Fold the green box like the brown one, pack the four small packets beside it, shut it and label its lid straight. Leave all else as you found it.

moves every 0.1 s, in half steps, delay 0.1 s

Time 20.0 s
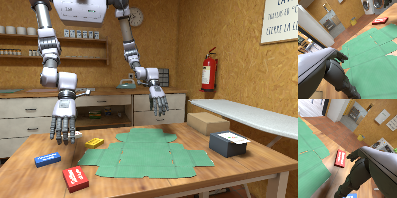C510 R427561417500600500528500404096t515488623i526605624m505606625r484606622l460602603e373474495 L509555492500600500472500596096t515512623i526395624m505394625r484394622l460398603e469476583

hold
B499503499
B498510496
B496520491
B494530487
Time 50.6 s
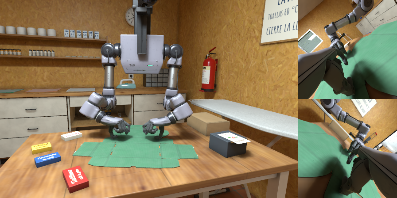C510 R466585478537592487593463504024t517519609i523573610m505543574r489540566l473538560e433557559 L504585478462592489593537494023t517480608i523427610m505456575r489460566l473463559e538557558

R418480507508504526500t499501499 L591480504507498473500t498500500
R410490509508504530500t498501499 L601490507509496470500
R417494512507502527500 L593492508507496473500
R451496506505502516500t499501500 L555496505505498484500
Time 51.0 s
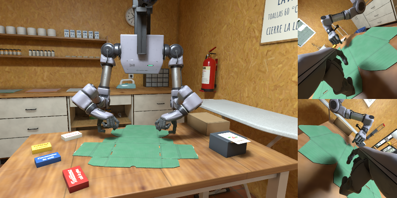C510 R448581480519598491598481501024t516519608i523573610m505543574r489540566l473538560e421556559 L524581480481598493598519497023t516480608i523427610m505456575r489460566l473463559e550557557

L519500501
R498500499
hold
hold
hold
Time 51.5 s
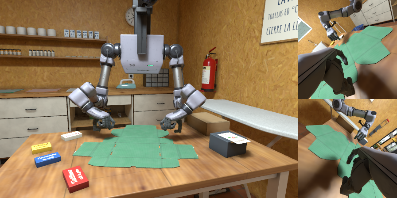C510 R443581481514599493599486500023t515520608i523573610m505543574r489540566l473538560e417555558 L529581480486599494599514498023t516480608i523427610m505456575r489460566l473463559e556556556

hold
L498500499
hold
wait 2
B503501499
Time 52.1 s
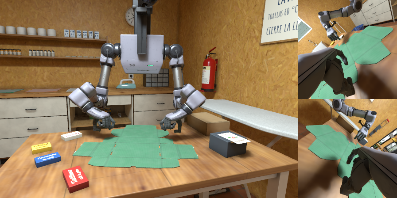C510 R443581481514599493599486500023t515520608i523573610m505543574r489540566l473538560e417555558 L529581480486599494599514498023t516480608i523427610m505456575r489460566l473463559e555556556

B509503496
B512504495
L501498496 B508503497
hold
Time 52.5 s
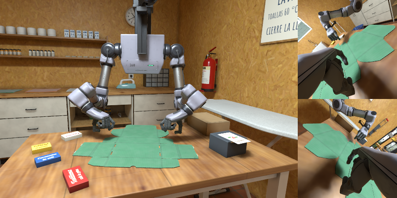C510 R444581477514599492599486499023t515520608i523573610m505543574r489540566l473538560e418555556 L529581476486599494599514497023t516480608i523427610m505456575r489460566l473463559e556556553

hold
hold
hold
hold
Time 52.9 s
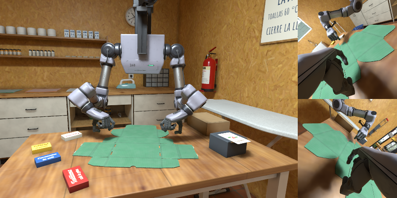C510 R444581478514599493599486499023t515520608i523573610m505543574r489540566l473538560e418555555 L529581476486599494599514497023t516480608i523427610m505456575r489460566l473463559e556556552

hold
hold
hold
R504522501 L503522500
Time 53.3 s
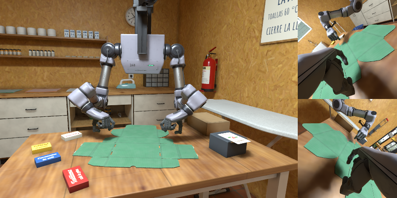C510 R444581478514599493599486499023t515520608i523573610m505543574r489540566l473538560e418555555 L529581476486599494599514497023t516480608i523427610m505456575r489460566l473463559e556556552

R507544500 L504544501
R510552503 L508552503
R510546503 L503548502498500499500
R513530499 L494530501
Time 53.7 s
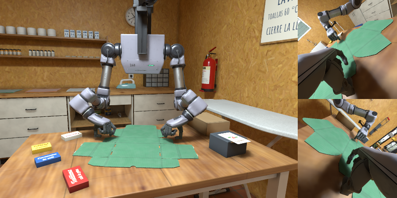C510 R445589478514599493599486499023t515520608i523573610m505543574r489540566l473538560e422556557 L530589476486599494599514497023t516480608i523427610m505456575r489460566l473463559e556556553

R516510499 L484508501
R517506500 L482506502
R518504503 L486504502t500500502
R513500502500500500500 L489498502
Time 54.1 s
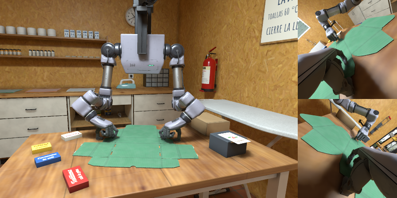C510 R448591477513599493599486499024t515519607i523573610m505543574r489540566l473538560e426557557 L528591476487599493599513497023t515480607i523427610m505456575r489460566l473463559e552557554

R506492502t500501502 L493492503
R504486501500500500500t501502501 L496488502500500500500
R504480501 L494482501500500497500
R506478499500500503500t501504500 L493476500t500497500
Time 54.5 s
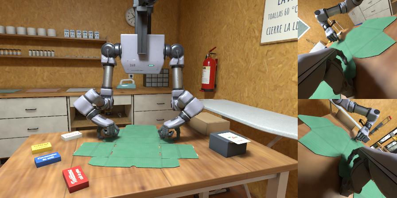C510 R449589478513599493599487499026t515517609i523573610m505543574r489540566l473538560e428557556 L527590476487599493599513497026t515483609i523427610m505456575r489460566l473463559e551557554

R508476499t501504499 L490474500500498497500t500496499
R513472499500500503500t501505499 L488474499
R514474501500500503500t500506498 L486474499500500497500t501494499
R517478500500500503500 L483476500t501493498
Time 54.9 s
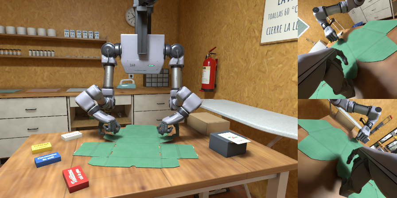C510 R451584478510599493599490499027t516517609i523573610m505543574r489540566l473538560e431557555 L525584476490599493599510498027t515484610i523427610m505456575r489460566l473463559e547557553

R513482499500500503500t500507498 L486482499501500498500t501492498
R492492497500500497500t500508499 L508492499502500504500t501491498
R466502493500500493500 L535502493501502508500
R440506481501500491500t500503500 L558506478500502507500t500497500
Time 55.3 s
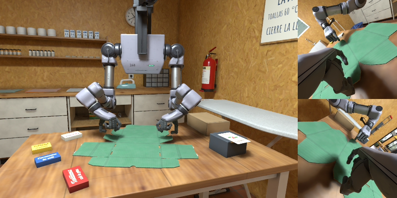C510 R451581477511599492599489499021t516522608i523573610m505543574r489540566l473538560e433557554 L525581476489599493599511498021t516478608i523427610m505456575r489460566l473463559e546557552

R425506463t500497500 L572506458499500504500t499503501
R418506450 L577506445
R421508443 L578508440
R431514435 L568512433t500502500
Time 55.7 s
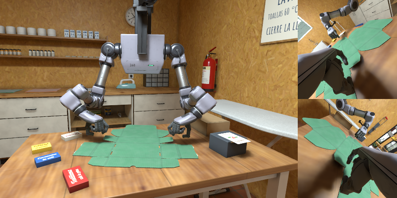C510 R435583469514599493599486499022t516521608i523573610m505543574r489540566l473538560e413553549 L541583467486599494599514497022t515479609i523427610m505456575r489460566l473463559e565553546

R444518427 L554518425
R460522426 L537522425
R474524434 L524524433
R487522461 L512522459
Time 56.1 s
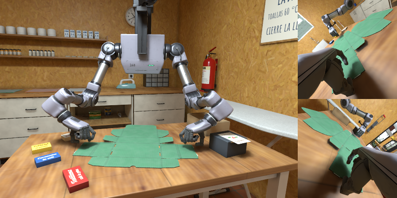C510 R424587454514599493599486499023t515520608i523573610m505543574r489540566l473538560e408546534 L551587451485599494599514497024t515480608i523427610m505456575r489460566l473463559e570546531

R495518486 L503520485
R502518501 L499520502
R503516502 L498516503
R510510500 L491508499
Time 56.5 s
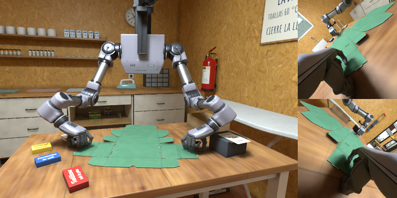C510 R423591450514599493599486499023t515520608i523573610m505543574r489540566l473538560e409544528 L552591448486599493599514497023t515480608i523427610m505456575r489460566l473463559e568544525

R517506500t500499501 L483506500
R519504501 L480506503
R515504503t499499502 L484504505
R512500504500500503500 L486500505501500498500
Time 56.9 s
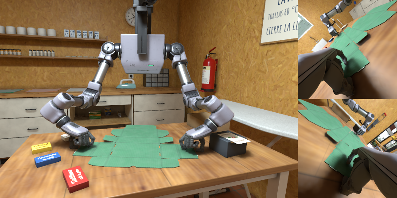C510 R426591450513599493599487499024t516520608i523573610m505543574r489540566l473538560e412544528 L549591447487599493599513497023t516480608i523427610m505456575r489460566l473463559e566544525

R508494503500500507500 L492494504500500493500t500500501
R508488503499500512500 L495488504499500487500
R507484500501500516500 L493484503500498483500
R510480500502502521500t501502499 L490480500500498480500
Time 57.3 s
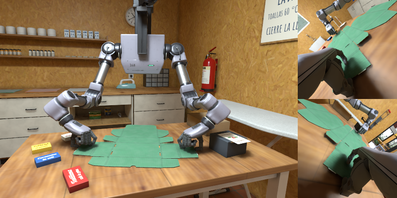C510 R427590450506600493600494499026t515518610i523573610m505543574r489540566l473538560e414545529 L548589448494600493600506497025t515482609i523427610m505456575r489460566l473463559e564545526

R513476499501502523500t501503499 L488476499499498477500t500497500
R517476500501502526500t501504499 L483474500500498473500
R520476500502502528500 L477476501501498471500t500496499
R523476499501502530500t501506498 L476476500501498471500t500494498
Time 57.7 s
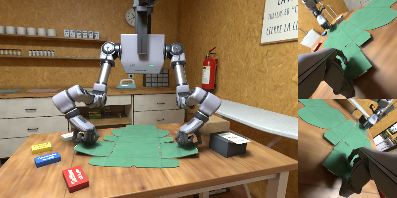C510 R428585450488599493599512497027t515516610i523573610m505543574r489540566l473538560e422547528 L547585448512599493599488499028t515485610i523427610m505456575r489460566l473463559e555547525

R527478500501502530500t500507498 L473478500498498472500t500492498
R530480499502502528500t500508497 L469480502498498472500t501491497
R527486500502500524500t500509497 L472486502500500476500
R506500499500498503500t501509497 L494500501501502498500t501490497
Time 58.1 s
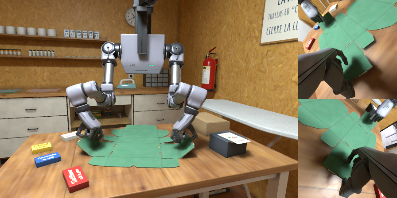C510 R432580450467594494595532496027t515516609i523573610m505543574r489540566l473538560e437546526 L543580448532594492595468501027t515484609i523427610m505456575r489460566l473463559e541546524

R482514502499498477500t500509498 L519516501501502523500
R470526503499498464500t500509498 L530526502501502536500t500490498
R469530502501498461500t500509499 L529528501502502538500
R469516495499498467500 L529516494501502533500t501491499
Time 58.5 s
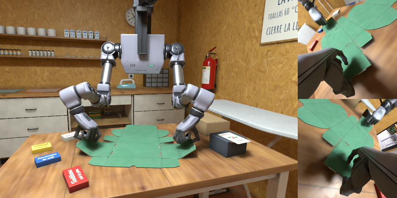C510 R429583450482598493598518497024t515520607i523573610m505543574r489540566l473538560e430547527 L546583448517598493598483499024t515481608i523427610m505456575r489460566l473463559e548547524

R470498483498498476500 L528500481500502524500t501492499
R481488454496498482500t500503500 L517490453496502519500t500496500
R496488428492498484500t500496501 L501486427492502514500t500505501
R510490414489498487500t500494501 L486488413491500513500t499507501
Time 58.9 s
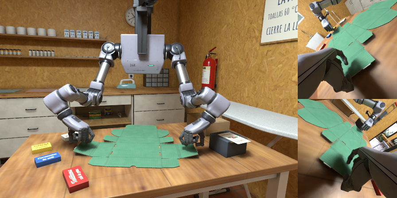C510 R425583443500600491600500498017t516527607i523573610m505543574r489540566l473538560e417543524 L550584441500600491600500498016t516473607i523427610m505456575r489460566l473463559e561543521

R523494418490500490500t500494501 L473494418489500512500
R545504438493500490500 L453506442492502511500t500503501
R562516459495498489500 L437516462495502511500
R572526478497498490500 L427526482497502510500
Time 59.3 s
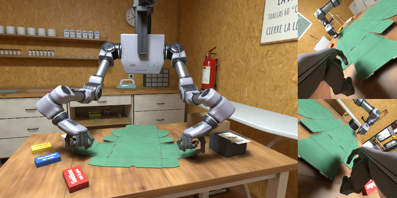C510 R432583427509599486600491499023t516520608i523573610m505543574r489540566l473538560e420533510 L542583425491598485600509496023t515480608i523427610m505456575r489460566l473463559e557533507

R567528492497500493500 L432528495500500507500
R544526500498500496500 L454526502499500504500
R519524501500500497500 L479524502
R506520499 L494522501
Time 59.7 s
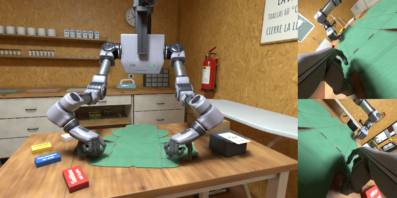C510 R444589425513598485599487500023t516520608i523573610m505543574r489540566l473538560e427531507 L530589424486598485599514496023t516480609i523427610m505456575r489460566l473463559e550531504

R504518501 L497518500
R510512503 L492510501
R516506502 L483508503
R518506503 L480508503
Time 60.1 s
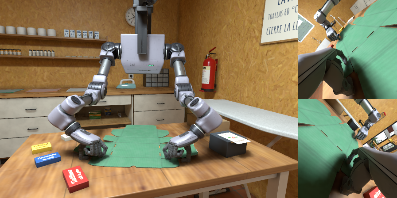C510 R446591425513598484599486500023t516520608i523573610m505543574r489540566l473538560e428531506 L529591423486598484599513496023t516480608i523427610m505456575r489460566l473463559e549531504

R515504503t500500501 L484506505
R509500504500500500500 L488500506500500500500t500501501
R506496505500500503500 L492496504501500498500t500501501
R505496504 L495496504
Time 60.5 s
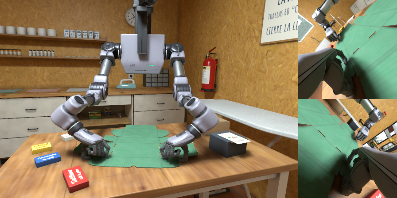C510 R448591425513598484599487500025t515519609i523573610m505543574r489540566l473538560e430531507 L526591424487598484599512496024t515481609i523427610m505456575r489460566l473463559e547531505

R503496500 L497496500500500500500
Lt500498499
Rt500503500
Lt500497499
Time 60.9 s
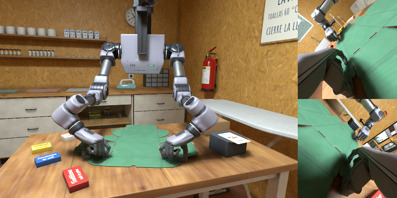C510 R448591425512598484599488500025t515518609i523573610m505543574r489540566l473538560e431532507 L526590424488598485599512496026t515483609i523427610m505456575r489460566l473463559e547532505

R503490500500502503500t500503499 L497492500500498497500
R506482499500502507500t500504499 L496484499500498493500t500496499
R510480500500500510500 L492480501500500490500
R510478500500500510500 L488476499500500490500t501495499
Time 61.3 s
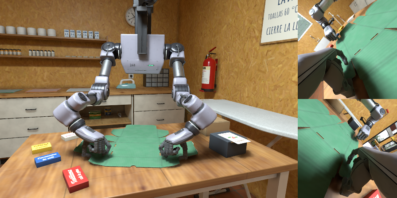C510 R449588425508598484600491499025t515518609i523573610m505543574r489540566l473538560e432532508 L525588424491598484600509497026t515483609i523427610m505456575r489460566l473463559e546532506

R514476501500502510500t501505499 L484474501501498488500
R517476500501502513500t501505498 L482476502501498488500t501494499
R520480500502502511500t501506498 L480480500500498490500
R517484500500500507500t501506498 L484484501500500493500t501493499
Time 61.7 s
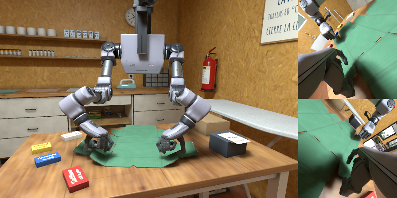C510 R451583425500599484600500498026t515517609i523573610m505543574r489540566l473538560e436533509 L523583424500599484600500498026t515483609i523427610m505456575r489460566l473463559e541533507

R492494501499498494500t500507499 L507492500498502506500
R469502502497498483500t500507499 L532502501497502518500t500492499
R469504502496498485500t500504500 L530504499499502514500t500496499
Rt500498501 Lt500502500
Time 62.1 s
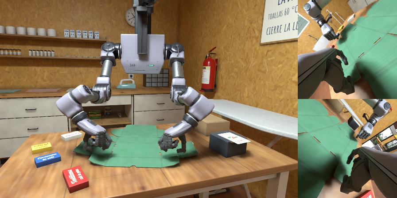C510 R448582425505598483600495499019t516524607i523573610m505543574r489540566l473538560e434534509 L526582424494598483600505497019t516476608i523427610m505456575r489460566l473463559e543534507

Rt500496501 L501498498499500502500t500504501
Lt500504501
hold
Rt500499500
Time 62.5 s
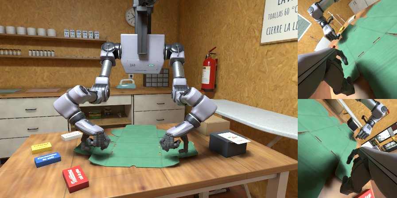C510 R448582425507598482600493499023t516521608i523573610m505543574r489540566l473538560e432534509 L526582424493598483600507497023t516479608i523427610m505456575r489460566l473463559e545534507

hold
hold
L502500501
hold
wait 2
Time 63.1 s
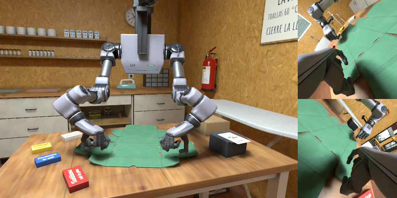C510 R447582425507598482600493499023t516520608i523573610m505543574r489540566l473538560e432534509 L527582424493598483600507497023t516480608i523427610m505456575r489460566l473463559e545534507

R494518501501498488500 L469494529502502511500
R490534503500496480500 L438490559504504522500
R488528506501498486500 L421492576504504528500
L421492576503504530500
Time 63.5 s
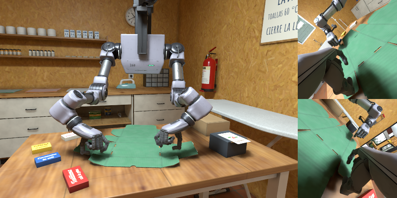C510 R446586425515597483599485501023t516520608i523573610m505543574r489540566l473538560e429533508 L518580432482597484598517495023t516480608i523427610m505456575r489460566l473463559e544538512

L428492569503504527500
R503502500 L430496566504504525500
R502516501 L445512552505504521500
R507530500498500499500 L465530534502504514500
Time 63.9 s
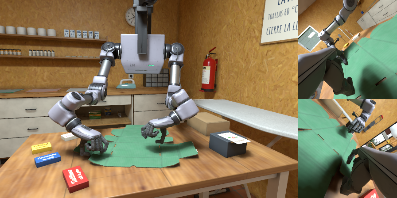C510 R446587426516597483599484501023t516520608i523573610m505543574r489540566l473538560e428533508 L501579446464592487593536494023t516480608i523427610m505456575r489460566l473463559e538547526

R518522498 L484546515501502508500
R523504499 L495552504
R520486500498498499500 L500536500
R517474500498498496500 L502512501
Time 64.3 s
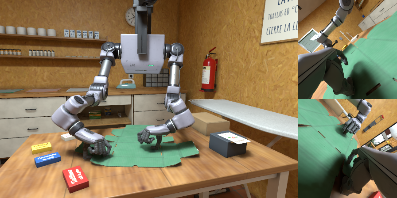C510 R450590426517597482599483501024t515520608i523573610m505543574r489540566l473538560e430533508 L498588449459590488591540493023t516479608i523427610m505456575r489460566l473463559e537549530

R522462501496498492500 Lt499502500
R532452501495498486500
R542454500495498484500
R547460500496496482500 Lt500503501
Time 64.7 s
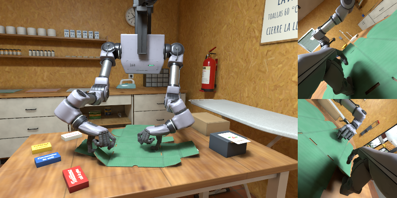C510 R456581425524595479597476503024t516519608i523573610m505543574r489540566l473538560e431534510 L498588449460591488592539493022t515479608i523427610m505456575r489460566l473463559e537549530

R553474501496496482500
R556484501496496482500
R556496501496496482500
R553508499497496480500
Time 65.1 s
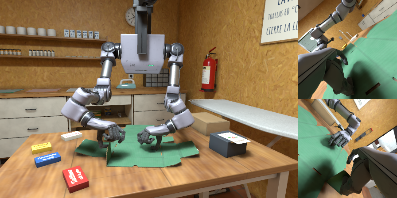C510 R468576426537590477593463507024t516519608i523573610m505543574r489540566l473538560e434536511 L498588449460591488592539493023t516479608i523427610m505456575r489460566l473463559e537549530

R543520502498496482500 Lt499503500
R536528501497496483500
R523534502499496487500t500501500
R510536500500498493500
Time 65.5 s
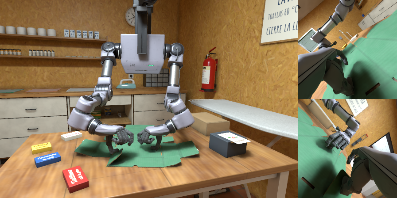C510 R478580426549584477587452511024t515520608i523573610m505543574r489540566l473538560e436534509 L498588449460591488592539493023t515480608i523427610m505456575r489460566l473463559e537549530

R500536500 Lt500504501
R493530503499500502500
R479496505499502509500
R465462507499504514500t500497501
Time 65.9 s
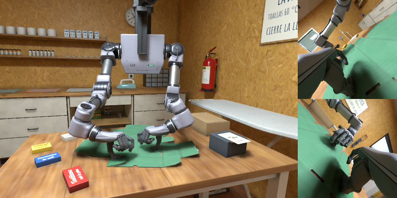C510 R476585425549584477587453511021t515522608i523573610m505543574r489540566l473538560e435532507 L498588449460591488592539493023t516480608i523427610m505456575r489460566l473463559e537549530

R457438511500504517500
R445430515502504518500
R437440526506504519500
R436462550510504517500
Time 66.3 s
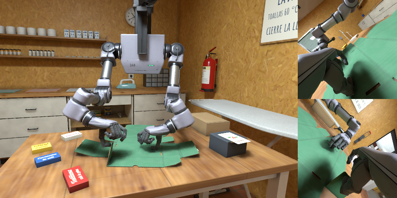C510 R466573428538589476593463508024t515520609i523573610m505543574r489540566l473538560e434538513 L498588449460591488592539493023t516480608i523427610m505456575r489460566l473463559e537549530

R446484575515504513500
R453502589519502511500 Lt499504501
R456510594519500508500
R463520599516500509500
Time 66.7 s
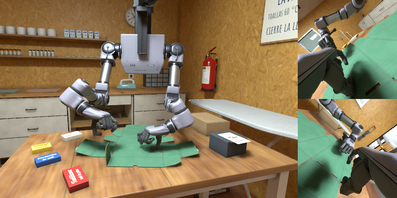C510 R454570444527595485596473502024t515520609i523573610m505543574r489540566l473538560e428545524 L498588449460591488592539493023t515480609i523427610m505456575r489460566l473463559e537549530

R471526602511500508500 Lt499504500
R481532602508500506500
R484540597507500507500
R492556583504500508500
